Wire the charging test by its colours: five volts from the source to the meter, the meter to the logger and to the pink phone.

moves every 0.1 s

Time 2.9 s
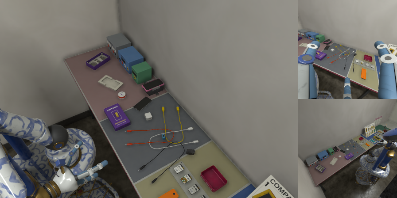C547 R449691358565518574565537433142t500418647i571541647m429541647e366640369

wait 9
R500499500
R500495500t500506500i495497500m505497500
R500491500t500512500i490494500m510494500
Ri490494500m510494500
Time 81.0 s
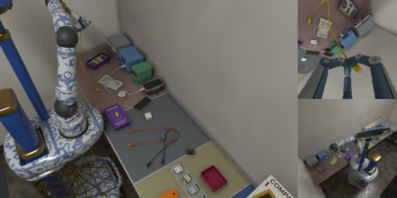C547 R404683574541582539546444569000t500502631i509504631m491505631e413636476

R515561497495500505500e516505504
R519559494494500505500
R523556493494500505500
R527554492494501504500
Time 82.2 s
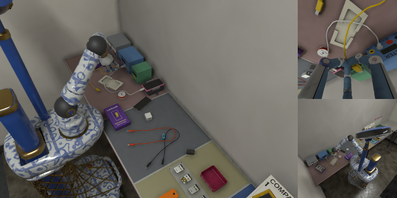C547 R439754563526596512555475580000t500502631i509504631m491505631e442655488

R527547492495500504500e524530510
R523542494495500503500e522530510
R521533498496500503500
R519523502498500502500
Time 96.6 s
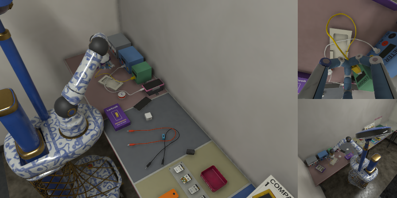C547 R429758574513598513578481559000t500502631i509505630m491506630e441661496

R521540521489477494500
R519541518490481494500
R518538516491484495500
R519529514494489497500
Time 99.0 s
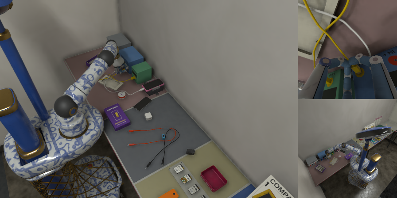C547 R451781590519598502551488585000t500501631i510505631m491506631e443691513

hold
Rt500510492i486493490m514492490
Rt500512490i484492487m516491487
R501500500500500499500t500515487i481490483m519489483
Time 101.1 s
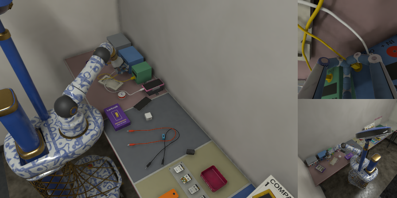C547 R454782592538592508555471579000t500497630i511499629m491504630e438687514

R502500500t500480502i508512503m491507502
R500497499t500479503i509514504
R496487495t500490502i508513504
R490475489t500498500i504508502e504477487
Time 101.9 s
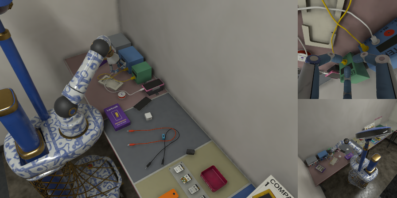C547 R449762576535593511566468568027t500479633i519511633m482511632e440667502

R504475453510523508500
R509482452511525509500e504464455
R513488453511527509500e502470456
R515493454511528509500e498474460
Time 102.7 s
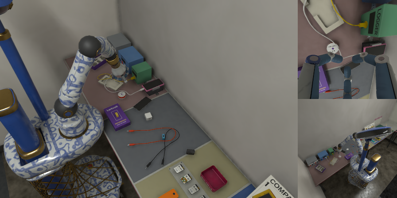C547 R461754538524595518597478487026t500479632i518511632m482511632e438641468

R516500461508530506500
R516500461508529506500
R516499461507530506500
R516499462506530506500e493493482
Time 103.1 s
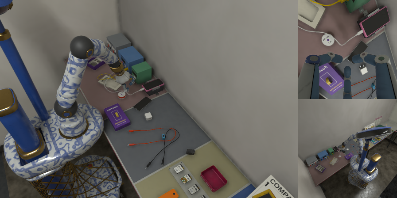C547 R468754523524595518585489448026t500479632i518511632m482511632e432636459

R515500463505530506500
R515500462505530506500
R513501462504530506500
R512501461504530506500
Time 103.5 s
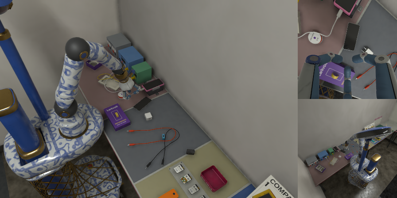C547 R475755504522596515548502412026t500479632i518511632m482511632e429634452

R511501460503530506500
R509501459502531506500
R507502459502530506500
R506502459502530506500
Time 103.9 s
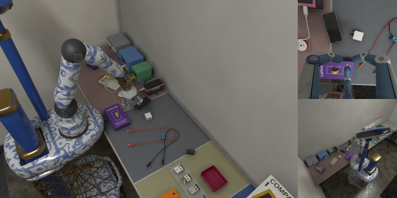C547 R479756486519598510504509400026t500479632i518511632m482511632e426632448

R504503457501530507500
R502503456500530508500
R500504455499529508500e501501488
R498505454499529508500e503501487
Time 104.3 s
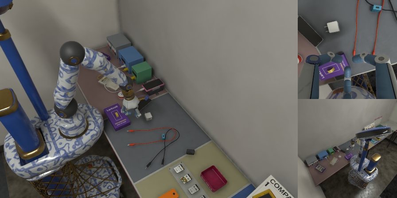C547 R479757467510599503458507409026t500479632i518511632m482511632e426632443

R497508453499528508500
R496511453498526508500
R497515455497524508500
R497519459498521508500
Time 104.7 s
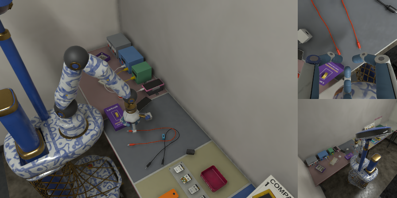C547 R478763447498600500427498432026t500479632i518511632m482511632e431634438

R498522467498517506500
R499522475498513504500
R499519483498508502500
R499516489499504501500
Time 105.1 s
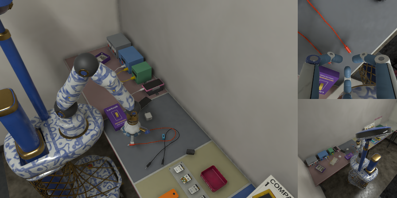C547 R477772437492600499416493446026t500479632i518511632m482511632e440639433

R499510494
R500504498
R500501500499500500500
R500500500
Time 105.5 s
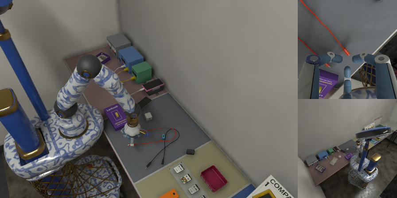C547 R477774436492600499416492447026t500479632i518511632m482511632e443641433

hold
hold
R504510503500501499500
R508520505500502499500
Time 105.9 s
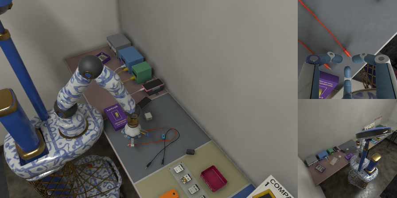C547 R478777437492600499415493448026t500479632i518511632m482511632e444642433

R508523506500503500500e523515508
R506522504500503499500e521514511
R503518502e516511509
R501512500e510508506
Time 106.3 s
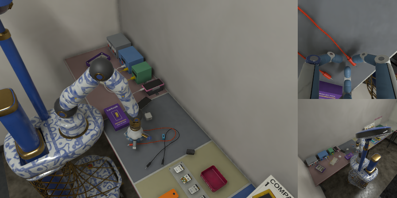C547 R480786438492600499413493450026t500479632i518511632m482511632e453648437

R500507500e505505504
Re502502504
R500500500
hold
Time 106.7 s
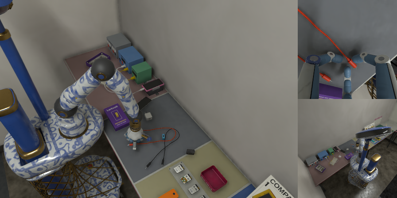C547 R480787438493600499413493450026t500479632i518511632m482511632e455649438

hold
R500503501500499501500
R501506501
R501506500e505504504
R500503500e503503505
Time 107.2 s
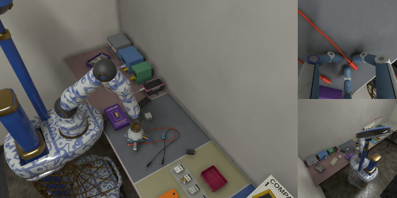C547 R481789438492600499414493450026t500479632i518511632m482511632e456650439

Re502501503
R500501500
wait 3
R500501500
Rt500500501
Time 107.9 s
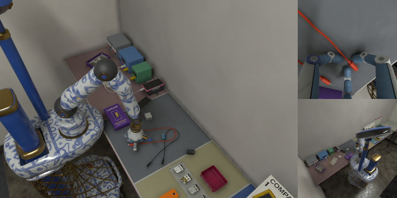C547 R481790439492600499414493450026t500480632i518511632m482511632e457651440

hold
hold
R500502500
hold
R499502499t500499502
R499502499t500498502
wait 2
Rt500503501i496498500m504497500
R499501500
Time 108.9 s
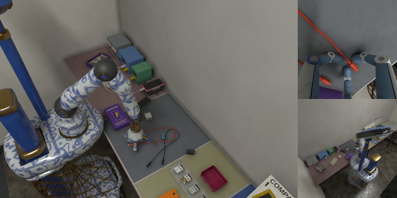C547 R481790439493600499414493449025t500480632i518510632m483510632e457651440

Rt500504501i496498500
R499502500t500503501i496497500m504498500
Rt500503501i496497500m504498500
Ri496497500m504498500
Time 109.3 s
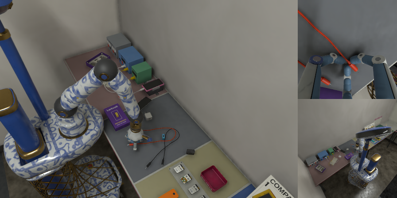C547 R481790439492600499414493450014t500485632i513508632m487507633e457651440

Rt500503501i501500500m499500500
R500503500t500503501i501501500m499501500
Rt500504501
Rt500503501
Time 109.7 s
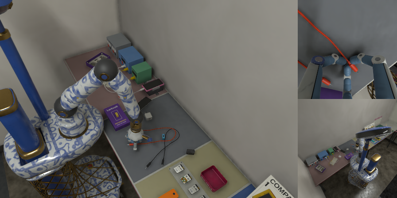C547 R481790439492600499414493450012t500489631i513508632m487508632e457651440

Rt500503501
Rt500503501
Rt500503501
R499502499t500503501
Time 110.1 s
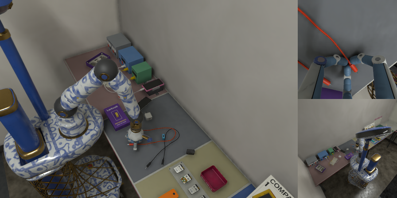C547 R481790439492600499414493449009t500493631i513508632m487508632e457651440

Rt500499501
Rt500505496i490494494m510494493
Rt500512490i481489485m520489484
Rt500518485i475485476m525486476
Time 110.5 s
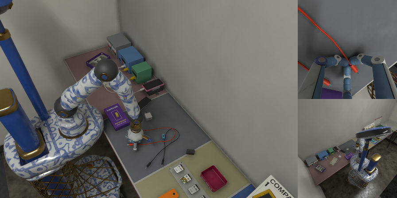C547 R481790438492600499414493450005t500494631i512507631m489505631e458651440

Rm521489480
Rt500513491i482488484m517491486
Rt500511492i484489487m516491488
R500499500t500511493i485490488m515492489
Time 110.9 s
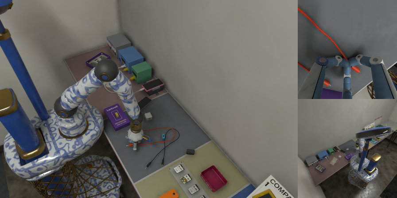C547 R481790438492600499414493450000t500497630i508506630m492504629e458651440

R500493500t500513490i483489484m517491485
R500485500t500513490i483489484m517491485
R499481500t500512491i484489486m516492487
R500482500
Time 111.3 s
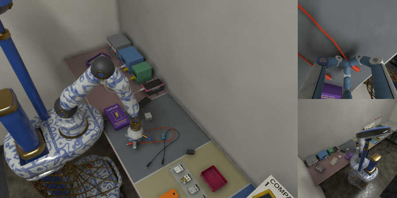C547 R480785438492600499414493450000t500497630i508506631m492504630e453647440

R501488500
R500495500m516491487
hold
hold
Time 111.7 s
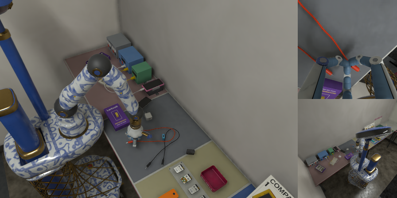C547 R480782438492600499414493450000t500497631i508506631m492504630e451645440

R510487497500498499500
R521474494500496498500
R527466492501493498500
R530462491501489497500
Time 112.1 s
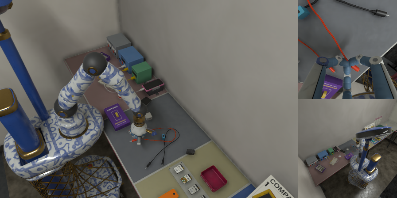C547 R486774437494600499416494446000t500497631i508506631m492504630e446642439

R532459491501485496500t500513490i482488484m517491485
R533459492501483496500t500515488i480487481m519489482
R533459495500482497500t500517486i478486478m521488479e490496493
R532458499500481497500t500517485i477485477m522488478
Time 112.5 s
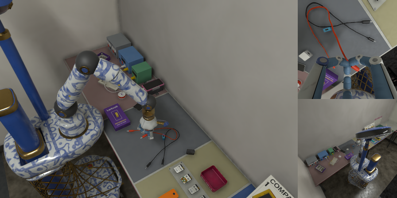C547 R501757433500600500431500428000t500497631i508506631m492504630e440639436

R531458503500480497500t500517485
R529460507500479497500
R528461512500478498500
R526461516500478499500
